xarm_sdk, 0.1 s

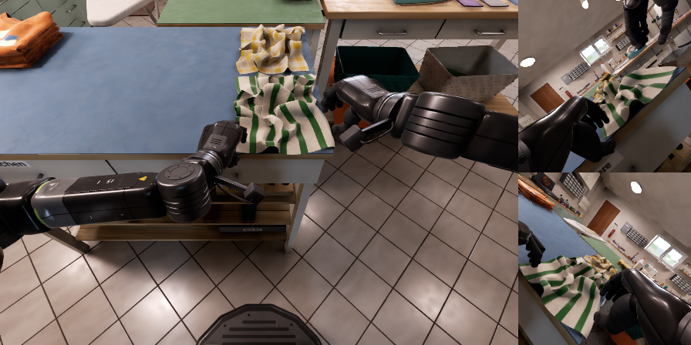R 509 -153 956, 40 14 -91, 85 31 42, 30, tips 15 24 124, 21 69 125, 4 70 125, -13 70 122, -27 72 109. L 494 47 875, 51 -14 -85, -82 22 -53, 30, tips 15 -24 124, 21 -69 126, 4 -69 125, -13 -70 122, -28 -71 110. Base. Head 0 49. Camera 120 -1 1306, 58 0 -81, 0 -100 0
right.set_servo_cartesian([508.9, -153.0, 956.2, 154.9, 0.2, 109.6])
right.set_gripper_position(267)
right.move_thumb(14.8, 24.3, 124.4)
right.move_index(21.1, 69.1, 125.4)
right.move_middle(3.9, 69.7, 125.3)
right.move_ring(-12.8, 70.3, 121.6)
right.move_little(-27.4, 72.0, 109.4)
left.set_servo_cartesian([494.1, 46.8, 874.5, -148.1, 0.0, -105.0])
left.set_gripper_position(265)
left.move_thumb(14.9, -24.3, 124.3)
left.move_index(20.8, -69.4, 125.7)
left.move_middle(3.8, -69.1, 125.4)
left.move_ring(-12.9, -69.7, 121.7)
left.move_little(-27.9, -71.4, 109.5)
base.move(0.0, 0.0, 0.0)
head.move(-0.1, 48.7)

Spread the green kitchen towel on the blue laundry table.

right.set_servo_cartesian([509.1, -153.0, 956.2, 154.9, 0.2, 109.6])
right.set_gripper_position(265)
right.move_thumb(14.9, 24.5, 124.4)
right.move_index(21.0, 69.7, 125.4)
right.move_middle(3.9, 69.6, 125.3)
right.move_ring(-12.9, 70.3, 121.6)
right.move_little(-27.3, 71.6, 109.4)
left.set_servo_cartesian([494.1, 46.9, 864.5, -148.1, 0.0, -105.0])
left.move_thumb(14.6, -24.0, 124.3)
left.move_index(21.0, -69.5, 125.8)
left.move_middle(3.8, -69.2, 125.4)
left.move_ring(-12.9, -69.8, 121.7)
left.move_little(-27.9, -71.6, 109.5)
base.move(0.1, 0.0, 0.0)
